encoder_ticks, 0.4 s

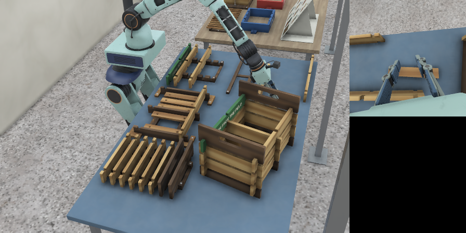R joints 4 54 -13 82 56 23 -69, 739 -105 871, 51 7 -85, 19 -98 4, 48. Torso joints 373. Base. Camera 898 -1630 1944, -32 73 -61, 93 35 -7
2093,2663,1900,2984,2689,2309,1258,48,373,0,0,2048

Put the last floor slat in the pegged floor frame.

2082,2712,1841,2859,2588,2499,1225,48,373,0,0,2048
